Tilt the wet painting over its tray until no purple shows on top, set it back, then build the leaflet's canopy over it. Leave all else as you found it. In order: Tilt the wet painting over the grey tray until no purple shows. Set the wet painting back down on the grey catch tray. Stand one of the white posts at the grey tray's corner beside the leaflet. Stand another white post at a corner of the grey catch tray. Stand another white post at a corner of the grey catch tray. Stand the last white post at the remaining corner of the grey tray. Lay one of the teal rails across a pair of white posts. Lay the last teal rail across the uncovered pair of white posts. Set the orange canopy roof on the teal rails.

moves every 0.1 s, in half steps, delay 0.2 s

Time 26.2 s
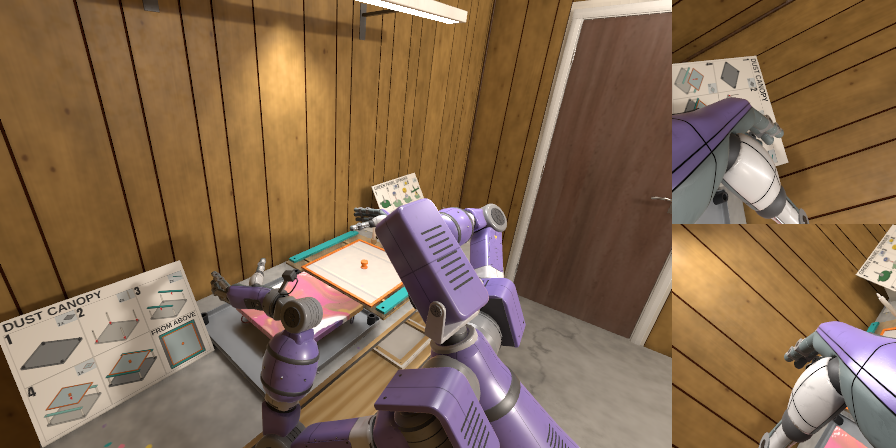C524 R517597481402510516516495599096t515488623i521606624m504606625r487607622e620602489 L442608426465488593593483533096t515512623i521394624m504394625r487393622e474679363

hold
R500496500e504490494 L500496500e506502513
R502484499e513472485 L502484499e519500535
R504470498e518450476 L502470499e530492550
R504458498e519438474 L502456499e534478553
R501446497501500502500e518432472 L502446499501500502500e532464554
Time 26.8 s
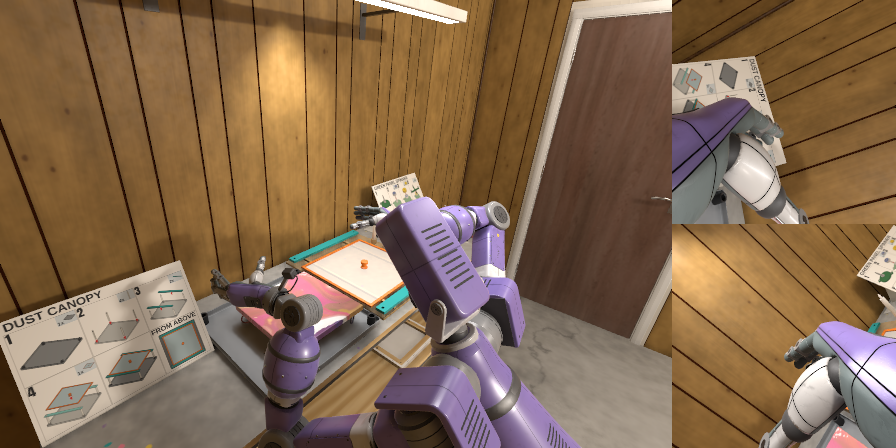C524 R517593481402510516516495599096t515488623i521606624m504606625r487607622e622596486 L442605426465488593593483532096t515512623i521394624m504394625r487393622e477679369

R499446498e514436473 L500446500e527460547
R500452500e512444479 L500452500e524460537
R501456502e509448482 L500456500e523460529
R500458500e508448485 L500458500e523460525
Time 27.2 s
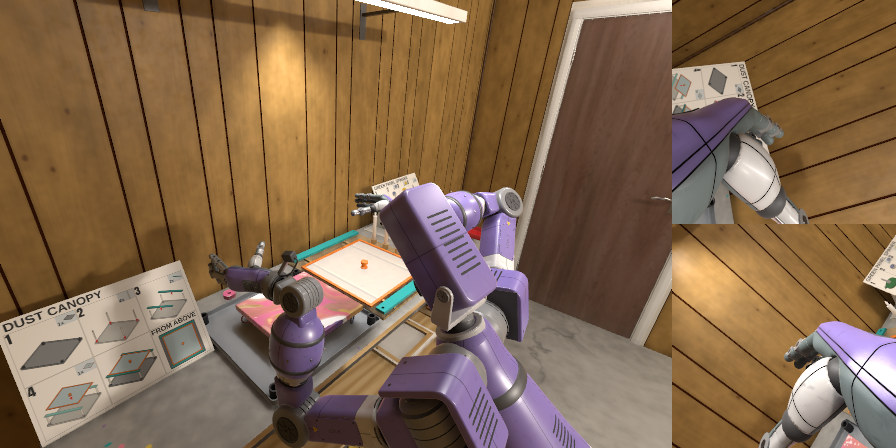C524 R517582480402509516516495599096t515488623i521606624m504606625r487607622e625583481 L442594426466487593593483532096t515512623i521394624m504394625r487393622e483670378

R502458499e508448485 L500458500e522460523
R502458499e508448485 L500458500e523460520
R500456500e508446483 L500456500e524458522
R500458500e506446484 L500458500e525458521
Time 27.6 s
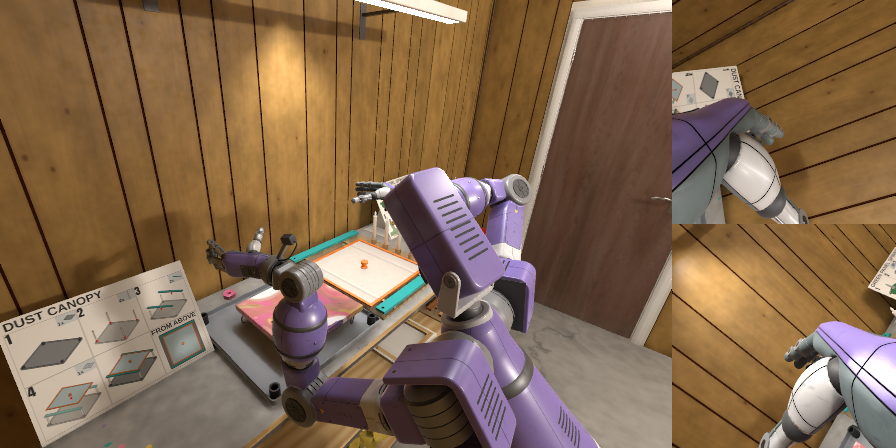C524 R518573480402509516516495599096t515488623i521606624m504606625r487607622e627572478 L442584426466487593593483532096t515512623i521394624m504394625r487393622e488662383

R500458500e506444484 L500458500e528458522
R500460500e505442482 L500462500e533458524
R498466501e503442483 L498466501e540460523
R497482504499500498500e499448487 L496482502e542472520
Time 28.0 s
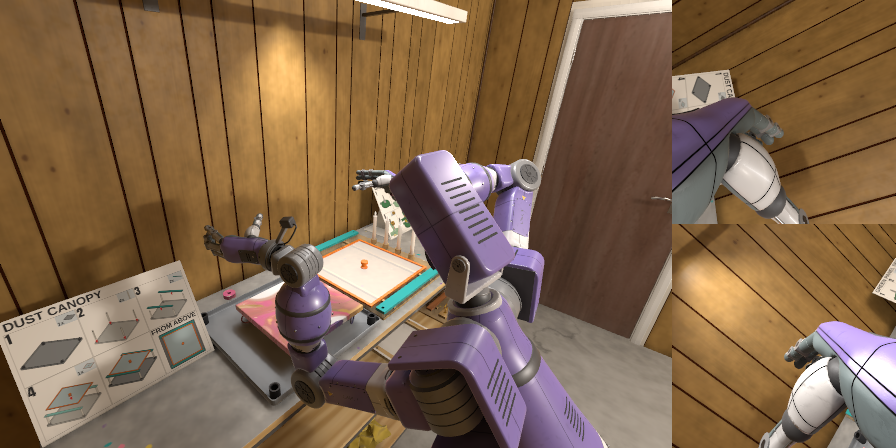C524 R518565480402509516516495599096t515488623i521606624m504606625r487607622e628563475 L442576426466487593593483532096t515512623i521394624m504394625r487393622e492655387

R495496504e497470493 L497498504499498498500e536486521
R496504502499500498500 Le518498516
hold
hold
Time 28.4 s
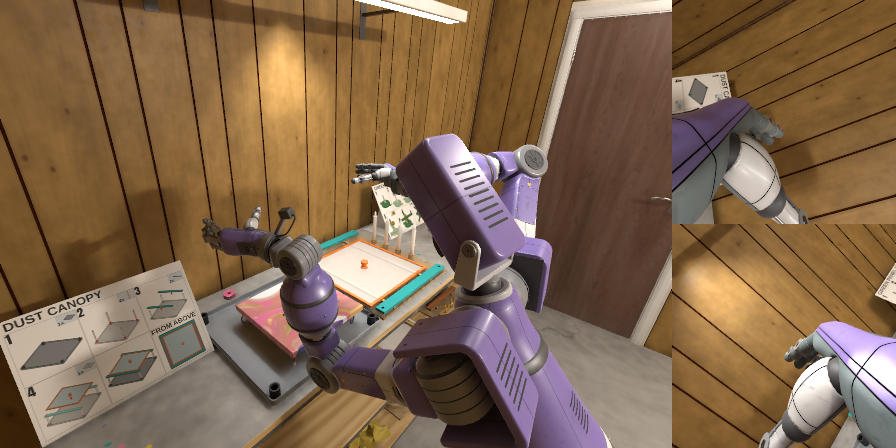C524 R517563481402510516516495599096t515488623i521606624m504606625r487607622e628553473 L442574427465488593593483533096t515512623i521394624m504394625r487393622e501649392

hold
hold
R501500502498500501500
R503502505494500501500
R506506508487500501500
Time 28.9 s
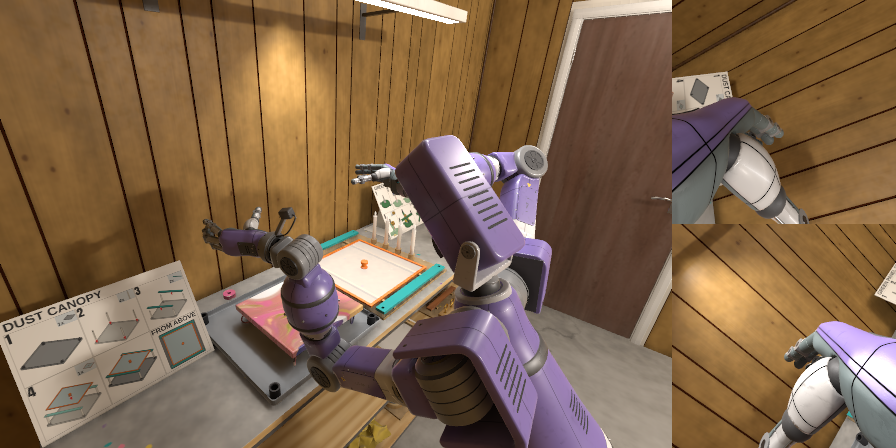C524 R517562481402510516516495599096t515488623i521606624m504606625r487607622e628554472 L442574426465488593593483533096t515512623i521394624m504394625r487393622e500649392

R509510514483502501500e512504501
R510514517478502504500e515504499
R513518518469502506500e518510500
R516522519461502507500e522518505
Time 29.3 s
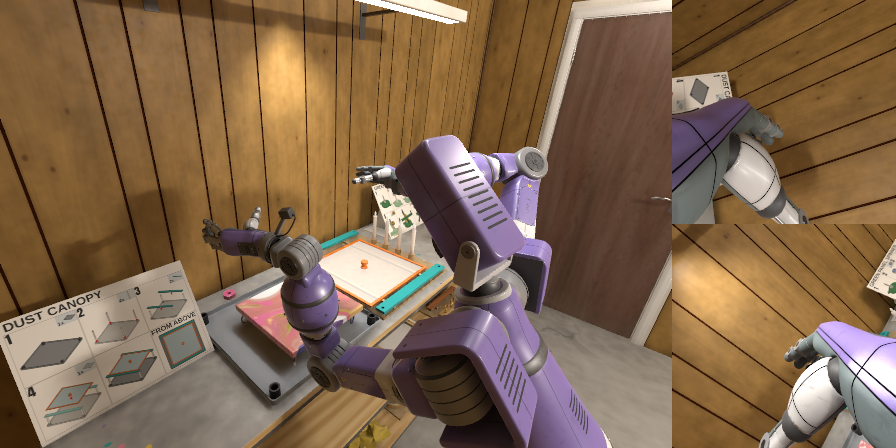C524 R518564483402511516517505599096t515488623i521606624m504606625r487607622e630555473 L442574426465488593593483533096t515512623i521394624m504394625r487393622e500649392

R517524521456502510500e525520506
R517526518449502513500e527522505
R518528516443502516500e528526507
R517526512438500518500e530530508
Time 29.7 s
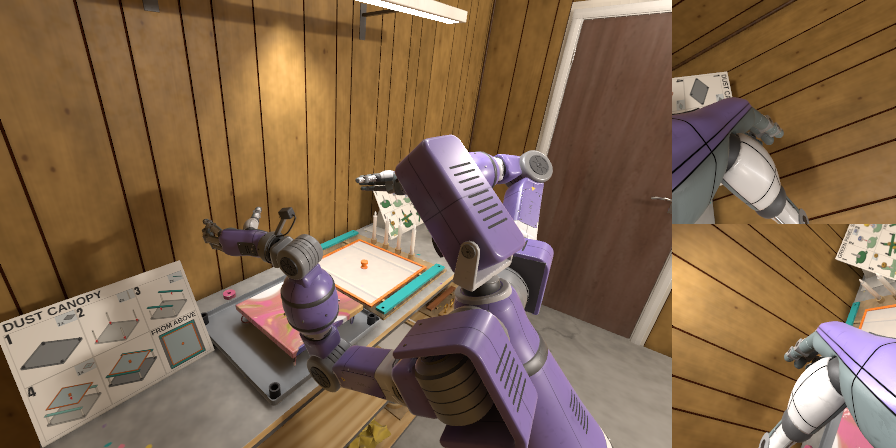C524 R521569487401509514516534592096t515488623i521606624m504606625r487607622e635559474 L442574426465488593593483533096t515512623i521394624m504394625r487393622e500649392

R516524506432500521500e531532510
R513522500425500524500e529538511
R512514497419498529500e529542511
R509506491414498534500e530546512
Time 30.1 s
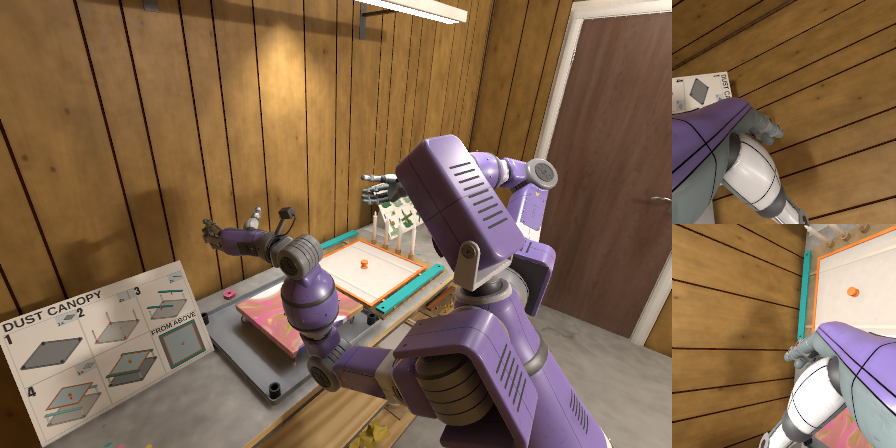C524 R525574489401501512509574566096t515488623i521606624m504606625r487607622e642566476 L442574426465488593593483533096t515512623i521394624m504394625r487393622e500649392

R507494488411498537500e527548514 L500498500
R507484486403496539500e523554516
R506470489402494542500e518556516
R507460492397494544500e515560517
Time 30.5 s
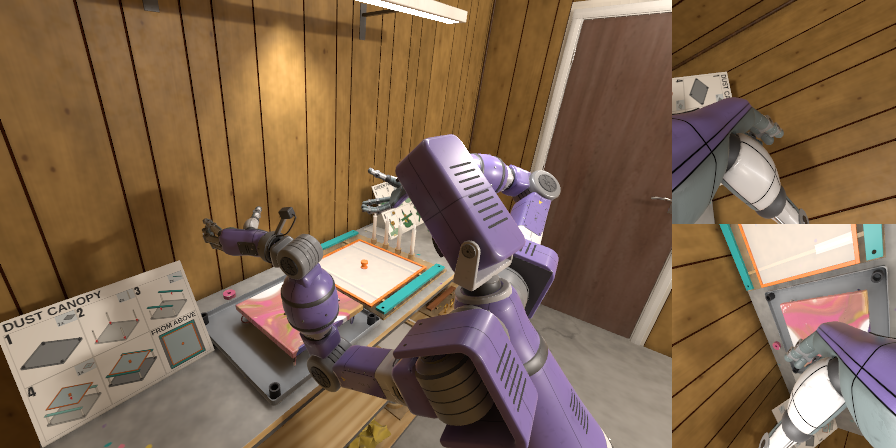C524 R526574488402486515489598516096t515488623i521606624m504606625r487607622e646574478 L442574426465488593593483533096t515512623i521394624m504394625r487393622e500649392

R509450500393492546500e510562517
R512442512389490546500e503566521
R516438524387490547500e499566521
R519436535384488546500e492566521
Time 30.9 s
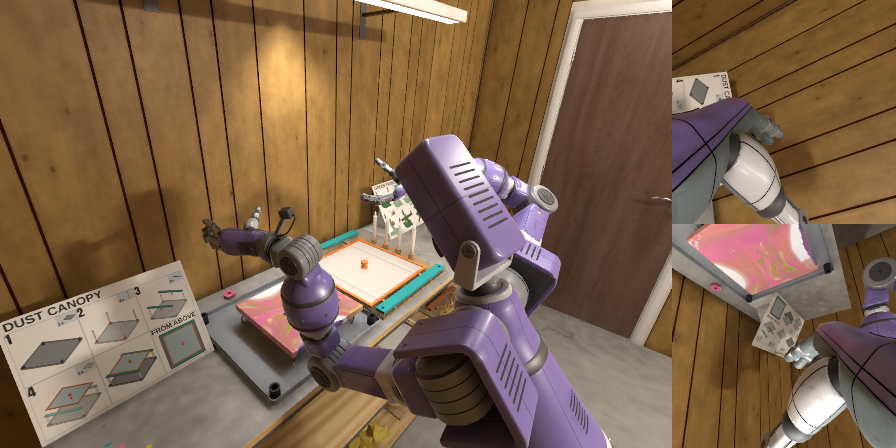C524 R528566487408472528461574445096t515488623i521606624m504606625r487607622e650586482 L442574426465488593593483533096t515512623i521394624m504394625r487393622e500649392

R519442549381484543500e486566522
R517452560377480540500
R514464571380478537500
R507478576381476534500
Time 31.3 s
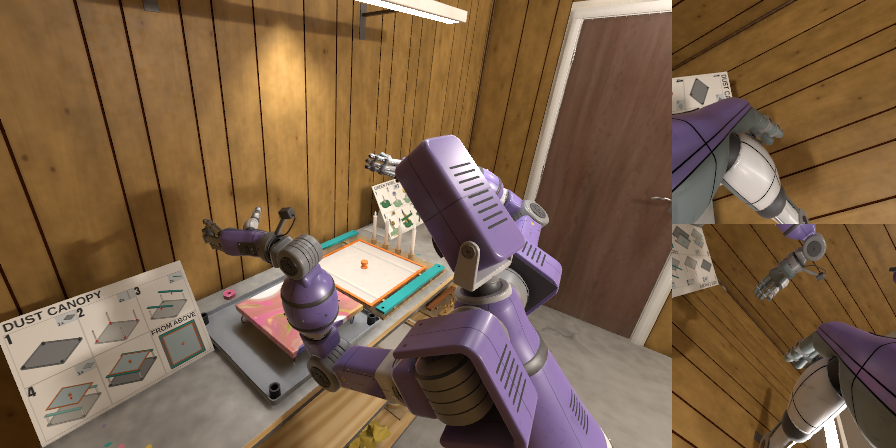C524 R532552496414477545458482411096t515488623i521606624m504606625r487607622e647602487 L442574426465488593593483533096t515512623i521394624m504394625r487393622e500649392

R498492580381476529500
R491508593380478526500
R486522606378482522500e456540519
R477542606379486515500e453538518
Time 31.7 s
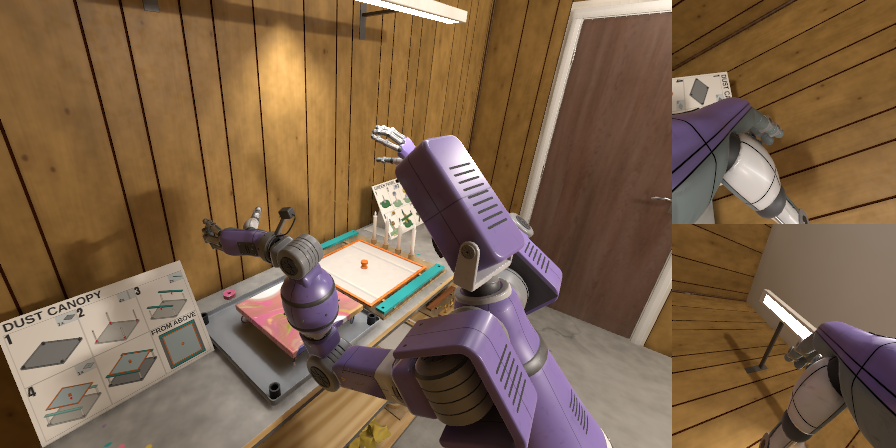C524 R533549511410495543480417448096t515488623i521606624m504606625r487607622e642611491 L442574426465488593593483533096t515512623i521394624m504394625r487393622e500649392

R467566593380484508500e452532516
R454586572382480503500e450530515
R441612563371480499500e441534515
R432636557367486499500e435536513
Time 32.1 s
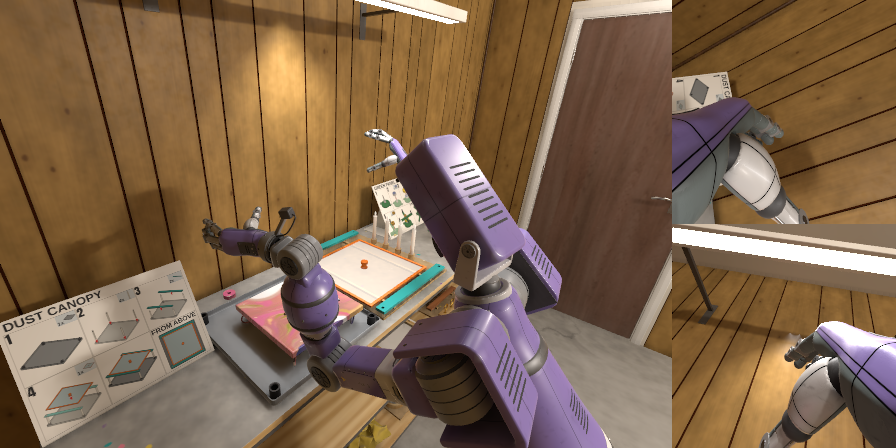C524 R527560533404519522491409541096t515488623i521606624m504606625r487607622e630620495 L442574426465488593593483533096t515512623i521394624m504394625r487393622e500649392

R428650549367494499500e431542508
R435648535379502497500e435538504
R440646517387508494500e438536500
R445640500396512490500e441532497
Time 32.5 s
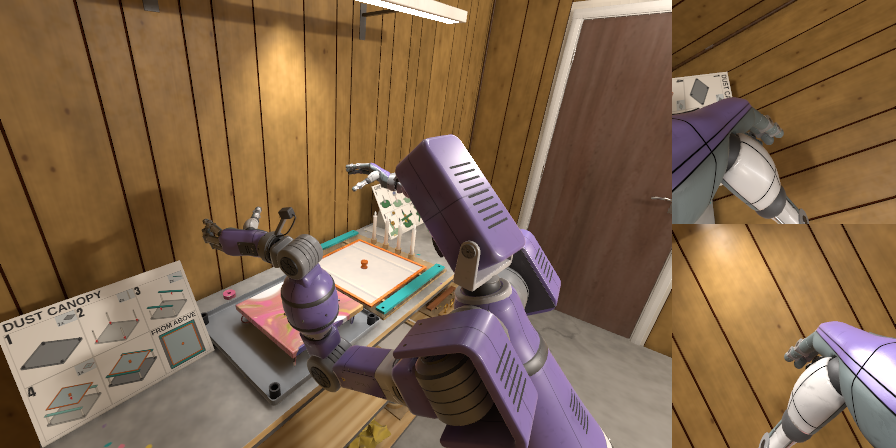C524 R515585541404526492484469594096t515488623i521606624m504606625r487607622e620626497 L442574426465488593593483533096t515512623i521394624m504394625r487393622e500649392

R450630484405512487500e445528495
R455622475413514484500
R462610467423514481500
R469598462432514481500
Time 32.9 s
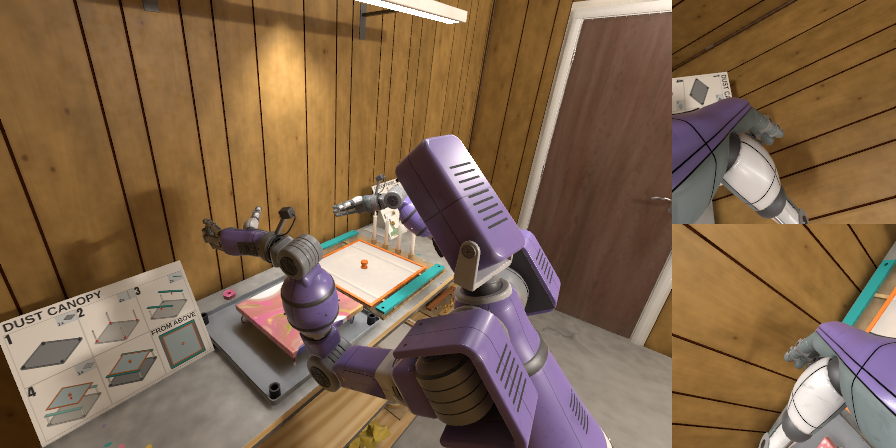C524 R501618541404520479492553585096t515488623i521606624m504606625r487607622e604634496 L442574426465488593593483533096t515512623i521394624m504394625r487393622e500649392

R473588457438514481500
R479574459446514479500
R483562459456512481500
R487552464465508481500
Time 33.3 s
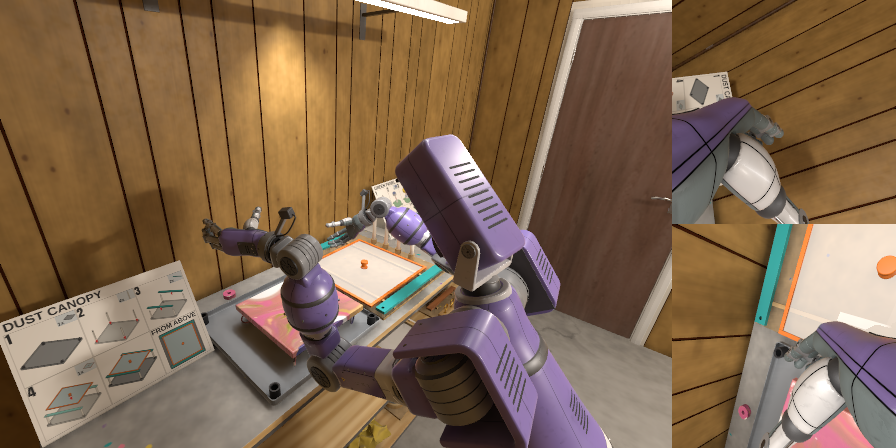C524 R495637532405523479509586550096t515488623i521606624m504606625r487607622e595638494 L442574426465488593593483533096t515512623i521394624m504394625r487393622e500649392

R491542471471506485500
R494528478479506488500
R496522482487504491500
R498510490494502496500
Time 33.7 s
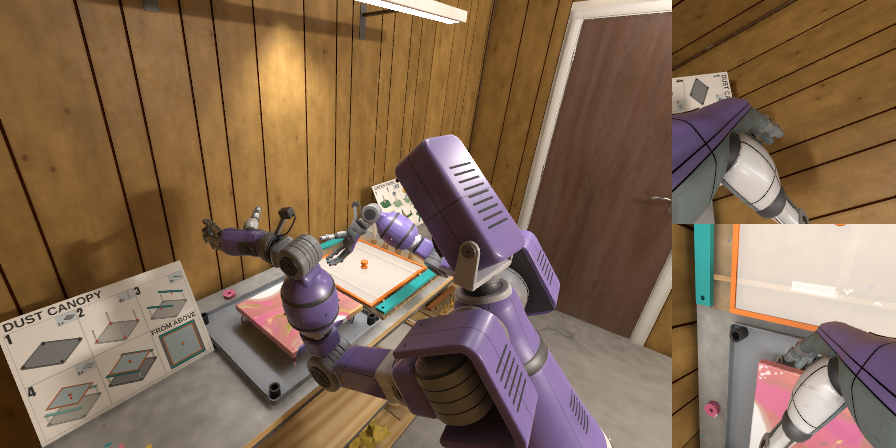C524 R493648525407529478523594526096t515488623i521606624m504606625r487607622e590639492 L442574426465488593593483533096t515512623i521394624m504394625r487393622e500649392

hold
hold
R501500502500500500500t500503501i500497501m500497500r500497500 L497520508498504490500t500497501i500503501m500503500r500503500e493504490
Rt500508501i500492501m500491500r500491500 L492542517495506480500t500492501i500508501m500509500r500509500e485508478
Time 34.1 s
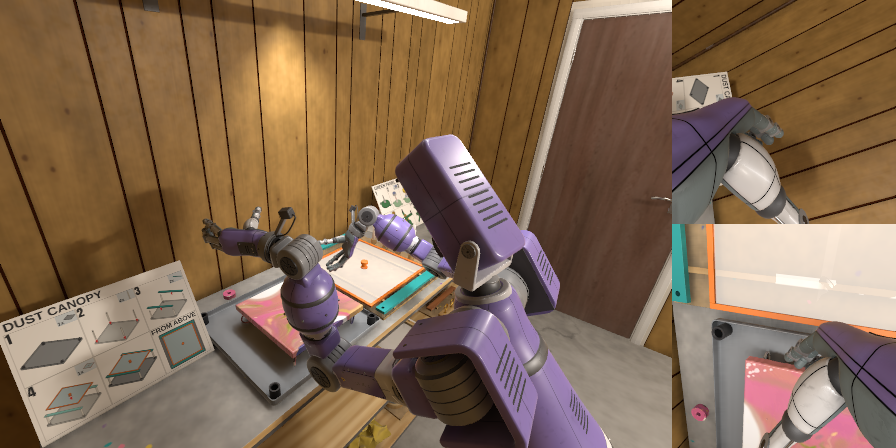C524 R492650523407530478526594521096t515488623i521606624m504606625r487607622e590639492 L442574426465488593593483533096t515512623i521394624m504394625r487393622e500649392

R500500500t500512501i500489501m500488500r500488500 L488562526494510469500t500488501i500511501m500512500r500512500e474510464
Rt500512500i500488500m500488500r500488500 L487574533493512461500t500488500i500512500m500512500r500512500e467508454
Rt500511500i500489500m500488500r500488500 L484584536488512457500t500489500i500511500m500512500r500512500e465506448
Rt500512500i500489500m500488500r500488500 L482588537488512457500t500488500i500511500m500512500r500512500e465502450
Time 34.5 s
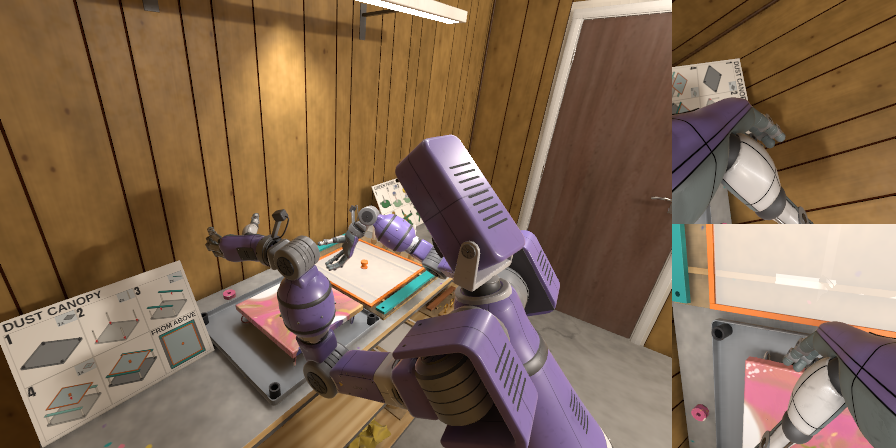C524 R492650524407530478526594521083t515498624i521596626m504597625r488597622e590639492 L440583431469496595590468529083t515502625i521404626m504404625r488403622e496651385

Rt500507500i500490500m500489500r500489500 L482590537490512456500t500497500i500501500m500503500r500506500e468500451
Rt500506500i500496500m500495500r500495500 L482590537490514456500t500488500i500505500m500502500r500505500e469494453
Rt500504500i500496500m500496500r500497500 L484586536490514456500t500499500i500502500m500502500r500502500e468488455
Rt500509500i500496500 L482588537490514456500t500496500i500504500m500505500r500504500e471484463
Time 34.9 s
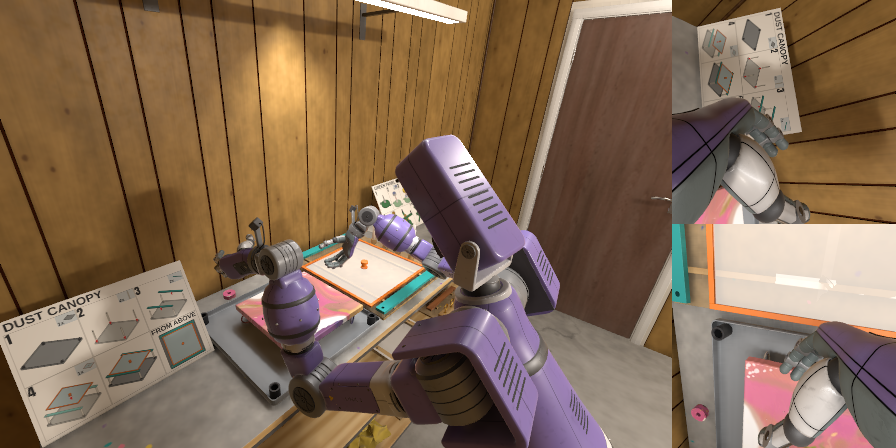C524 R493650524407530478526594521060t515509624i521584626m504584625r488584622e590640492 L437601438477510597580446525062t515492624i521415626m504415625r488415622e491652378

Rt500501500i500498500 L482588537488512457500t500499500i500504500m500505500e481484483
Rt500506500i500496500m500498500 L482586537488512457500t500489499i500506500m500502500e485482492
Rt500498500i500501500m499500500 L483590539490514456500t501476496i500513499m500505499e489480505
Rm500501500 L480588538490514456500t500497500i500502500m500502500e493478514
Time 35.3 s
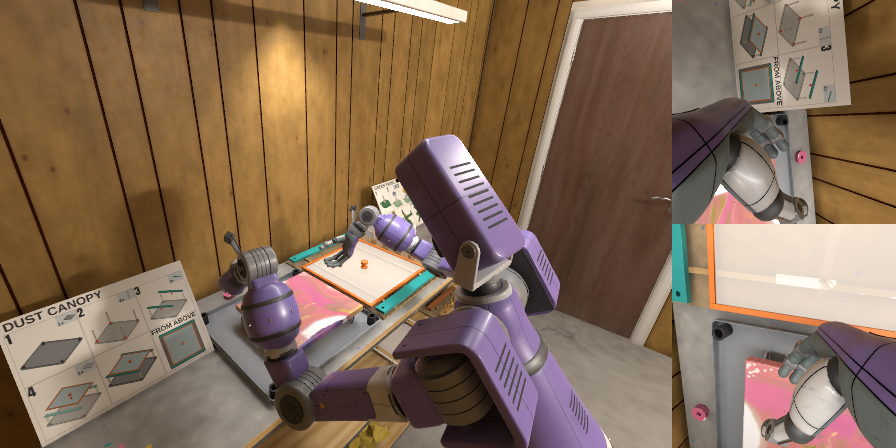C524 R492650524407530478526594521050t515515624i521579626m504580625r488581622e590639492 L434622447493524597559422523054t515487624i521418626m504418625r488419622e485648370

Rm500501500 L483588539490512456500t500508501i500497500m500501500e487468515
R501500502 L484584536490512460500e486462518
L485568529492510468500m500499500e489458519
L489552523495506476500e490460516
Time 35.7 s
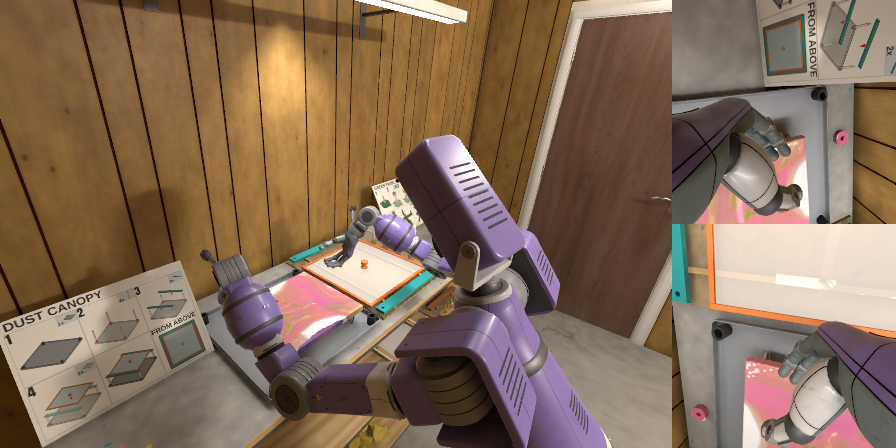C524 R492650524407531478526594521051t515514624i521580625m504580625r488581622e590640492 L431639454509529595536410524041t515478624i521423625m504421625r488419622e483644372

L493528512496502486500e493474508
L496510502
hold
L500498500500500500500
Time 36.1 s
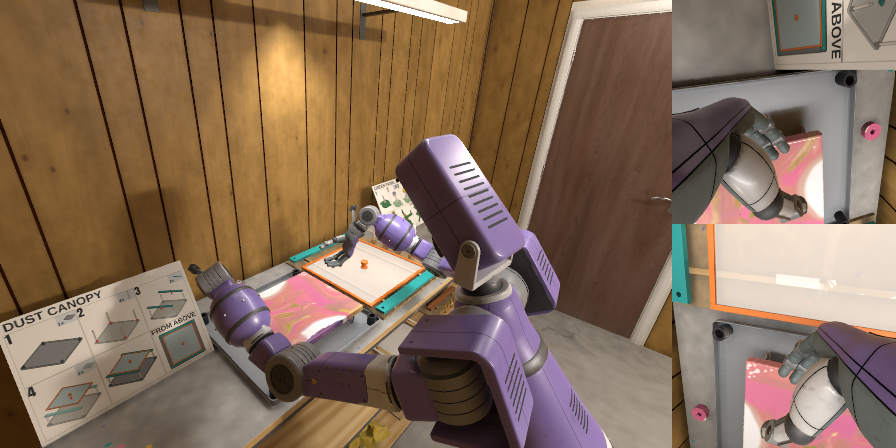C524 R493650524407531478526594521052t515514624i521580625m504580625r488581622e590640492 L429650459519530593520406526051t515486625i521420625m504420625r488419622e481636375

hold
hold
R496524495499500498500 L501522502
R494550492 L502548504
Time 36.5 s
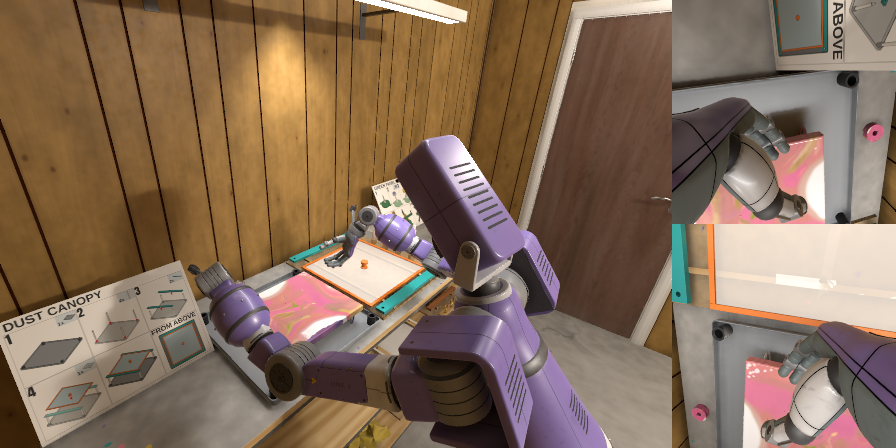C524 R493650524407530478526594521052t515514624i521580625m504580625r488581622e590639492 L429650458519530593520406527051t515486625i521420625m504420625r488419622e481636375

R491574491 L502572504
R492582493 L502582504
R495582494 L502582504
R495572494 L504572505
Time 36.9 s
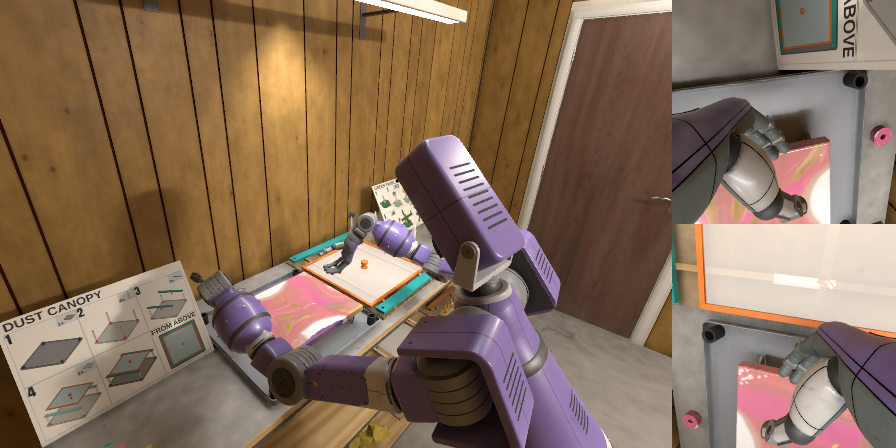C524 R491659523407531478527594521052t515514624i521580625m504580625r488581622e590643490 L429659459520530593520406526051t515486625i521420625m504420625r488419622e482640375

R488550488 L512550512
R480528481 L520528519
R474510473 L526510527
R469504466 L532504531
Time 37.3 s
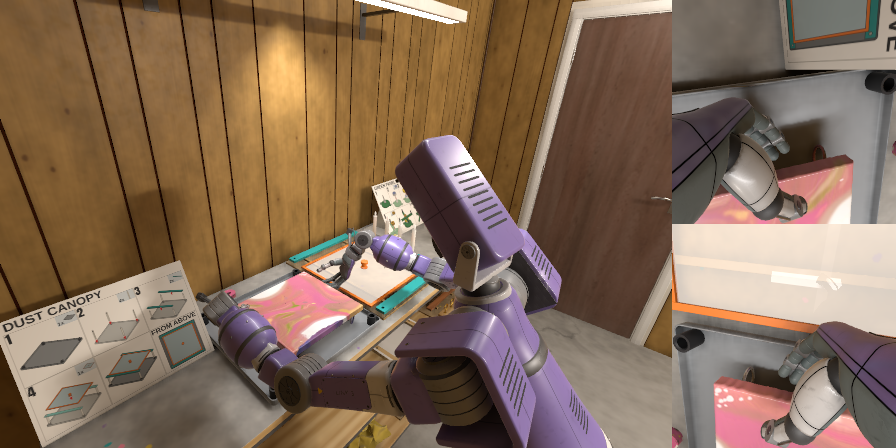C524 R490674521407531478527594521052t515514624i521580625m504580625r488581622e590649487 L431674461520530593520406526051t515486625i521420625m504420625r488419622e485645376

R471500472 L530500530
R476500476 L525500526500502500500
R485500487 L513500514
L504500505
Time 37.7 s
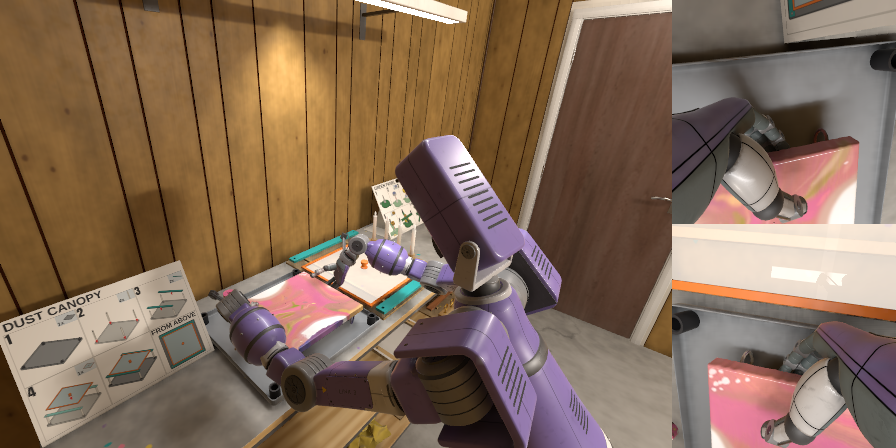C524 R484675515407531478527594521052t515514624i521580625m504580625r488581622e586651485 L437675467519530593520406527051t515486625i521420625m504420625r488419622e488647378

hold
hold
R502498499 L499498498501500502500
R502496499501500502500 L501496497
R502494499502500504500 L501494497501500502500
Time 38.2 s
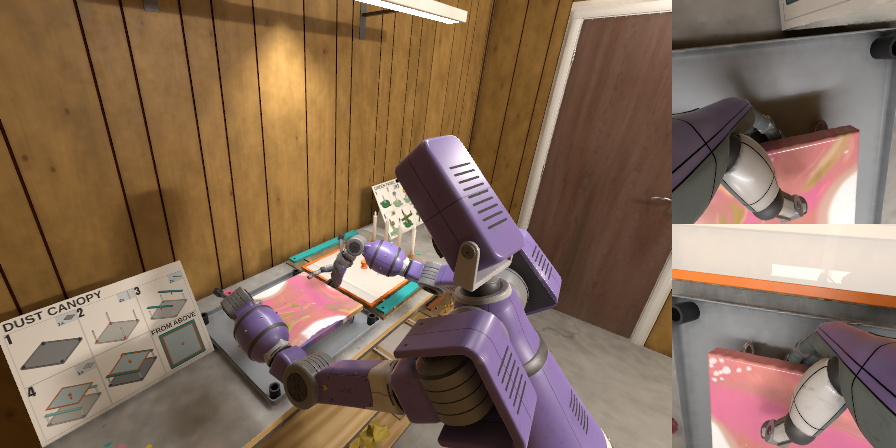C524 R482675513407531478527594521052t515514624i521580625m504580625r488581622e585651484 L438675469520530593520406526051t515486625i521420625m504420625r488419622e489647379

R503492496504502503500 L502492499502500504500
R503488496504502503500 L503492496504498503500
R505488496504500505500 L503488496504498505500
R505484496505500506500 L505486496505500506500
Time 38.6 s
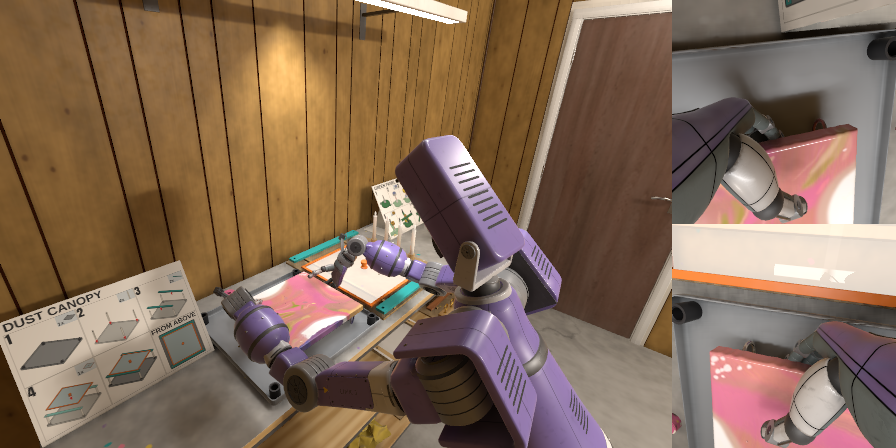C524 R482674512407530480525594522052t515514624i521581625m504580625r488581622e587652485 L439674468519530593523406525052t515486625i521419625m504420625r488419622e489649378

R506482495508500507500i500498500e522500505 L506484495508500507500
R508482494509500509500 L506482493509500509500i500502500e500516476
R507482492509500509500 L507482492509500509500e497514470
R507482492509500509500i500497500 L507482492509500509500
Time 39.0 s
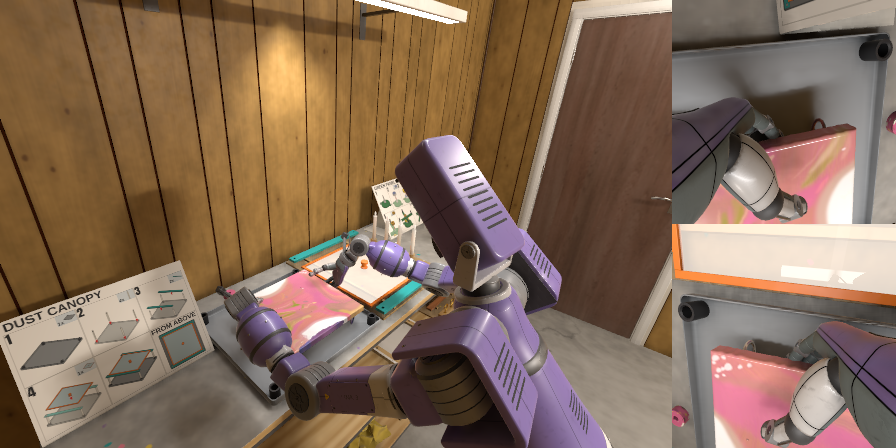C524 R483671512406527481522594526052t515514624i521582625m504580625r488581622e590652485 L439671467518527595526406522052t515486625i521418625m504420625r488419622e490652376

R507482492509500509500 L509482491511500508500
R509480491509500509500 L509482491511502508500i500502500
R509482491509500509500 L509482491509502509500
R509482491509500509500 L509484491509500509500i500503500
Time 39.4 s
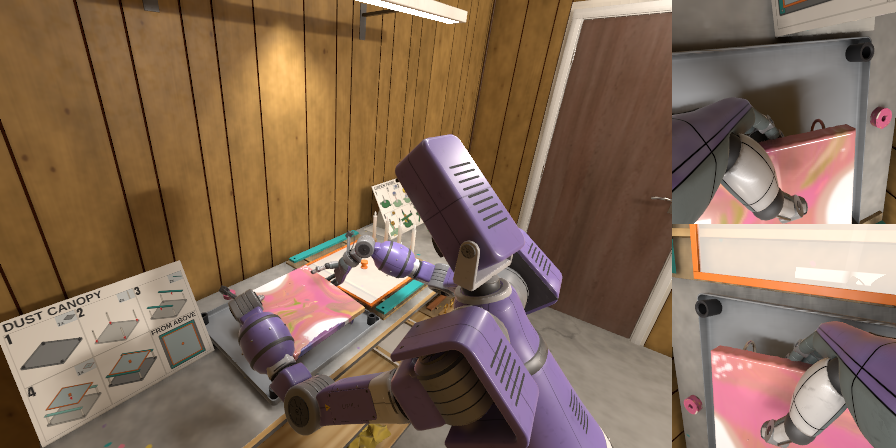C524 R485667510404522482515594532052t515513624i521581626m504580625r488581622e594653485 L441667466516522596532407516052t515486625i521419626m504420625r488419622e490656370

R509484491509500509500 L509484491509500509500
R511484490509500509500i500497500 L511484490508500507500
R510484489509500509500 L511482490509500509500
R510484489511500508500 L511484490511500508500
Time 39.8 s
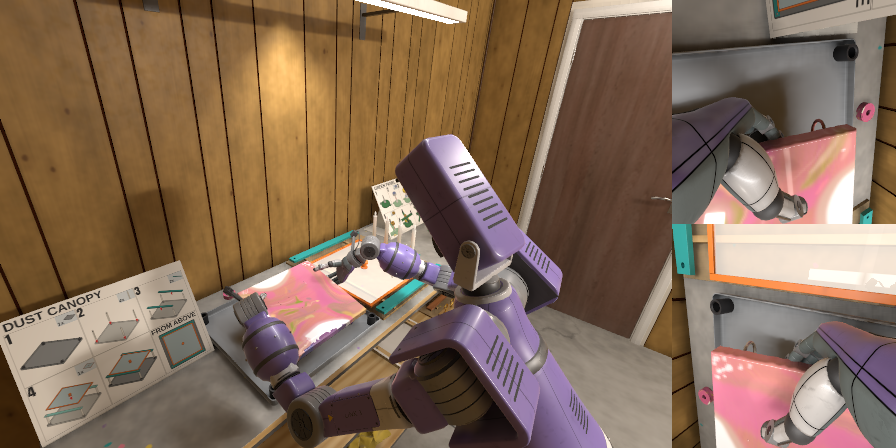C524 R487663509403516484509592538052t515513624i521581626m504580625r488581622e599655485 L443664464515517597538408510051t515486625i521420626m504420625r488419622e492659367

R509486491508498507500i500498499 L508486489508500507500i500501499
R507488492507500506500 L506488490507500506500
R506490493505500506500 L506490493505500506500
R505494496
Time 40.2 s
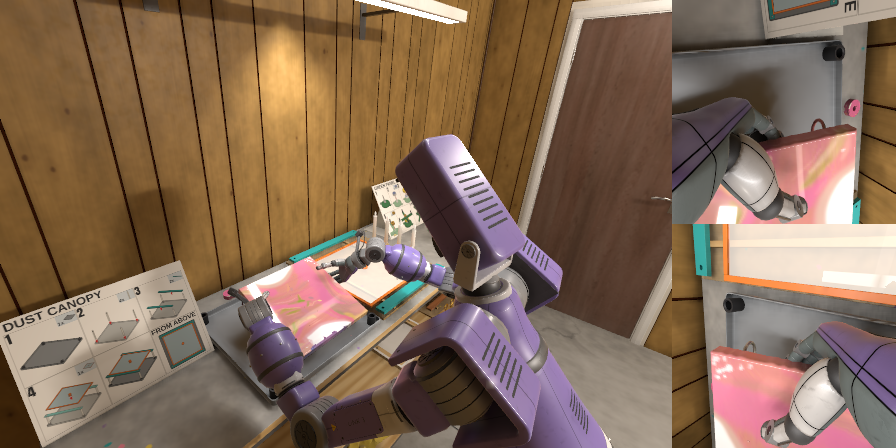C524 R489660506402511484503590544051t515513624i521579625m504580625r488581622e604656484 L445660462514511598544410504051t515486625i521421625m504420625r488419622e494663363

R502498499 L502498499
Ri501499500 Li500500501
Ri501499501
hold
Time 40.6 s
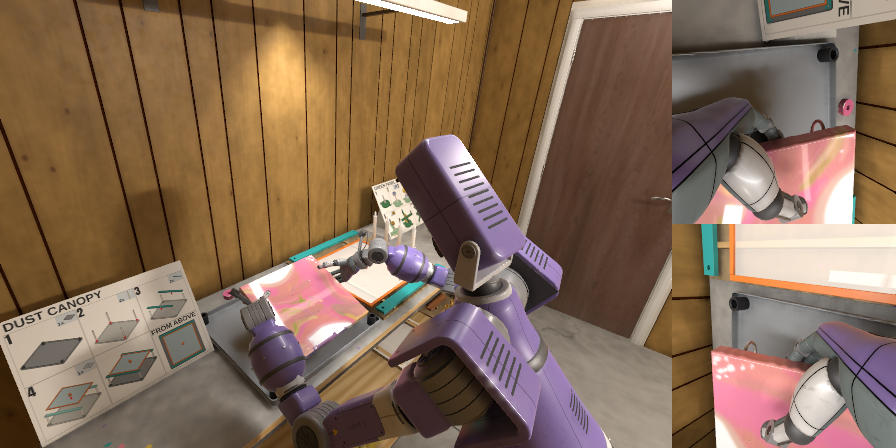C524 R490659506402509484501589546052t515513624i521580625m504580625r488581622e605656484 L446659461514510599546411502051t515486625i521421625m504420625r488419622e495664362

hold
hold
hold
Ri499498500
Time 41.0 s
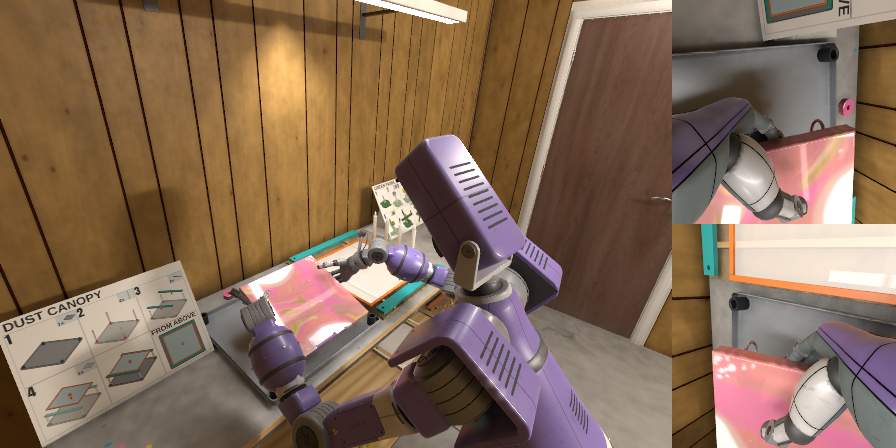C524 R490659506402509484501589546052t515513624i522581626m504580625r488581622e605656484 L446659461514510599546411502052t515486625i521419626m504420625r488419622e495664362

hold
hold
Ri500497500
Li501501499
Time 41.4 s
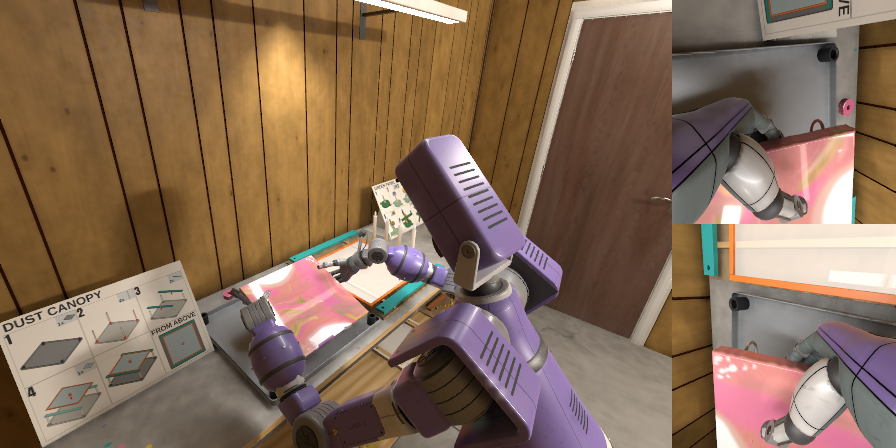C524 R490659506402509484501589546052t515513624i521581626m504580625r488581622e605656484 L446659461514510599546411502052t515486625i521419626m504420625r488419622e495664362

hold
Ri500498499
Li500501500
hold
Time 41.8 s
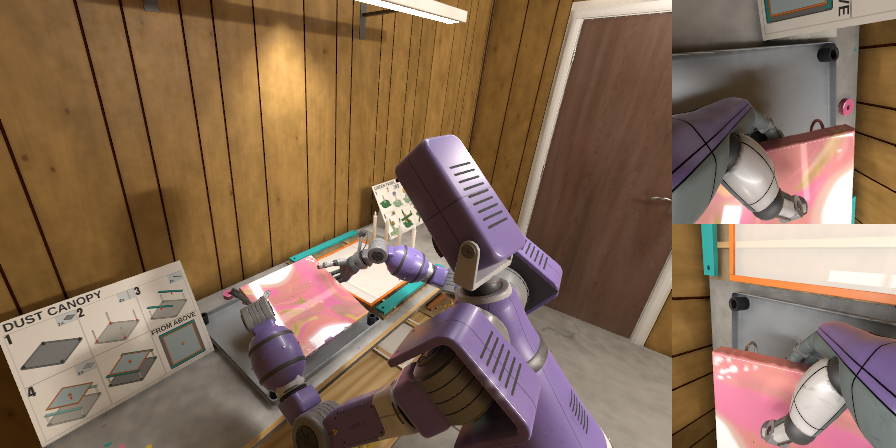C524 R490659506402509484501589546052t515513624i521580626m504580625r488581622e605656484 L446659461514510599546411502051t515486625i522420625m504420625r488419622e495664362

hold
hold
Li499501500
hold
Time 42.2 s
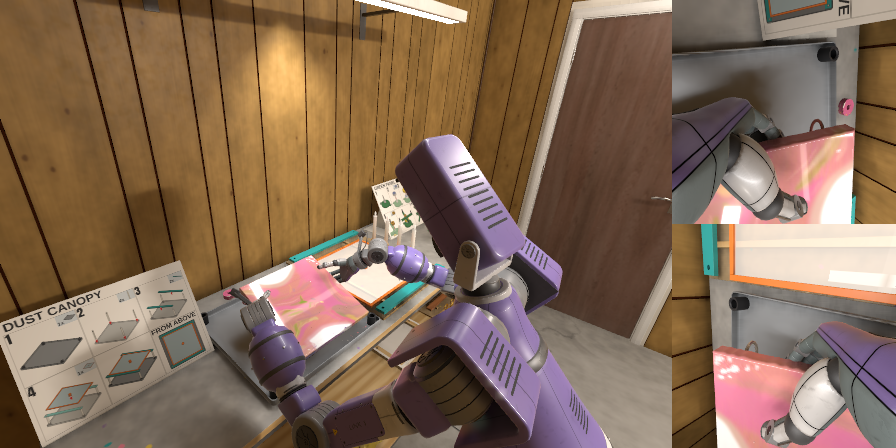C524 R489659506402509484501589546052t515513624i521580625m504580625r488581622e605656484 L446659461514510599546411502051t515486625i522420625m504420625r488419622e495664362

Ri500499501
Li500501501
hold
hold
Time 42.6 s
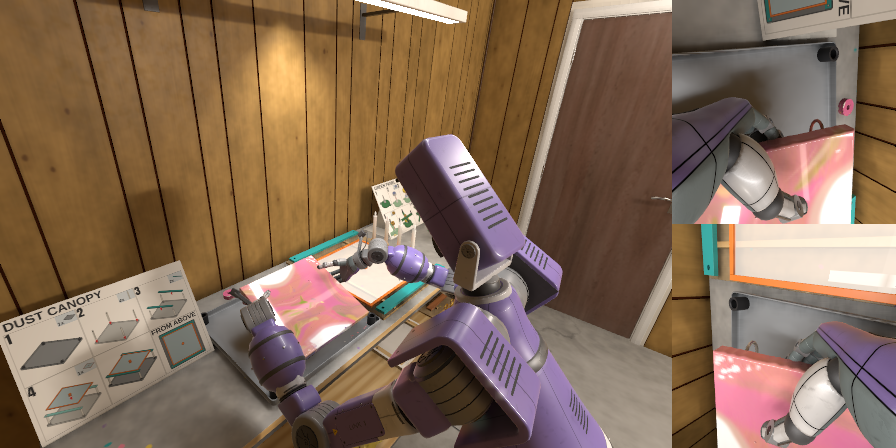C524 R489659506402509484501589546052t515513624i521580625m504580625r488581622e605656484 L446659461514510599546411502052t515486625i521420625m504420625r488419622e495664362

hold
hold
Ri501498500
Li500502499
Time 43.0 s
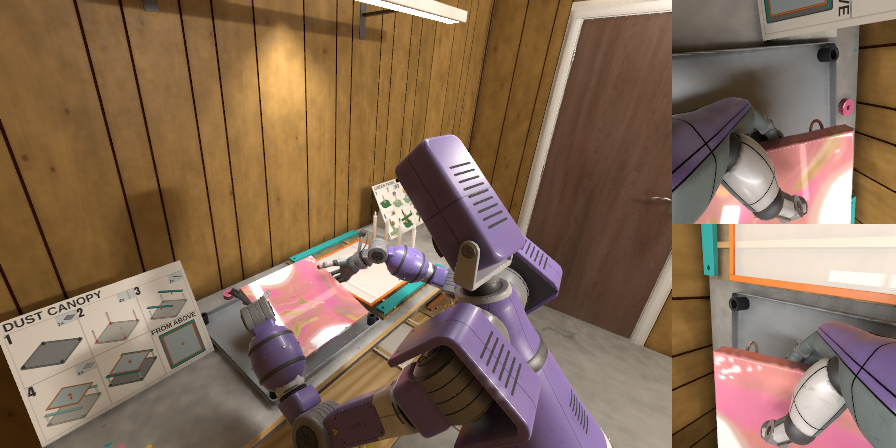C524 R490659506402509484501589546052t515513624i521581626m504580625r488581622e605656484 L446659461514510599546411502052t515486625i521419626m504420625r488419622e495664362

Ri501497499
hold
Ri500498499
hold
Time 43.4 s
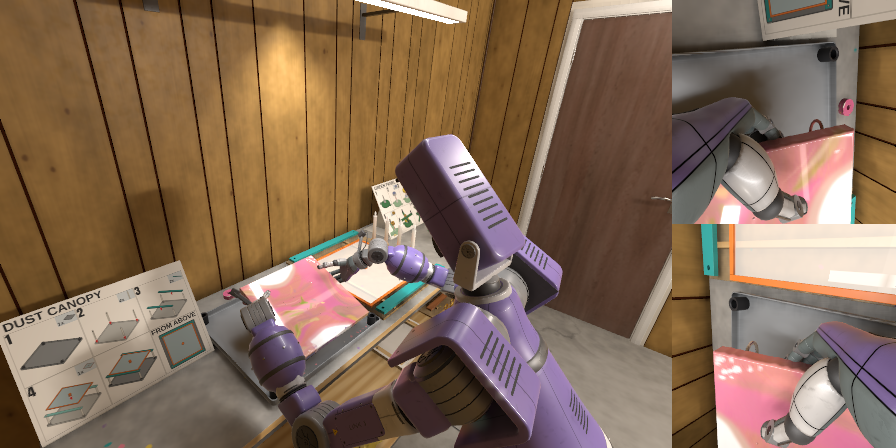C524 R489659506402509484501589546051t515513624i522580625m504580625r488581622e605656484 L446659461514510599546411502051t515486625i521421625m504420625r488419622e495664362

Ri499499500
Li501500500
hold
hold
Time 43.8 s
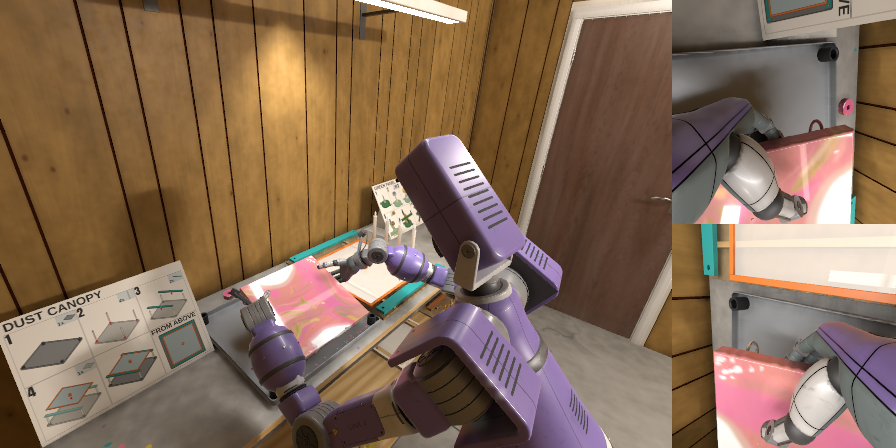C524 R489659506402509484501589546052t515513624i521580625m504580625r488581622e605656484 L446659461514510599546411502051t515486625i521420625m504420625r488419622e495664362

hold
hold
Ri500499501 Li499500500
hold
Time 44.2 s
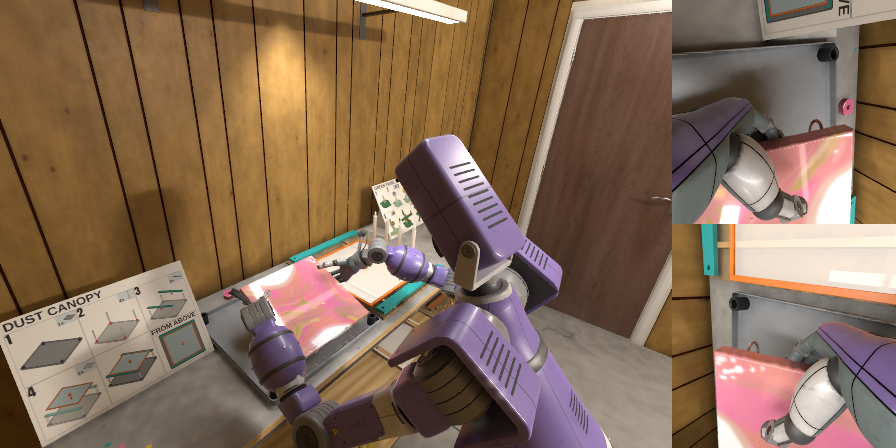C524 R489659506402509484501589546052t515513624i521580625m504580625r488581622e605656484 L446659461514510599546411502051t515486625i522420625m504420625r488419622e495664362

hold
Ri500498500
hold
Li500501501
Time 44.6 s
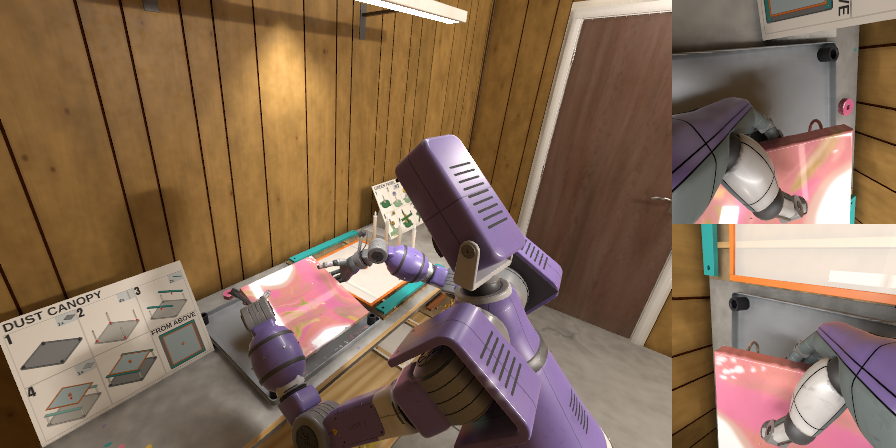C524 R490659506402509484501589546052t515513624i521581626m504580625r488581622e605656484 L446659461514510599546411502052t515486625i521419625m504420625r488419622e495664362

Ri500498499
hold
Li500502500
Ri500498500
